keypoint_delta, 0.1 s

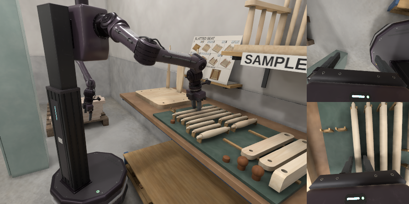R 262 353 924, 19 98 11, 49 0 -87, 32. L -534 588 1331, -19 97 13, 58 22 -79, 110. Base. Camera 1162, 1 32 95, 100 -3 0

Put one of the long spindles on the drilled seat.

R499505500501499500501499500 L500500500500500500500500500 B500500500
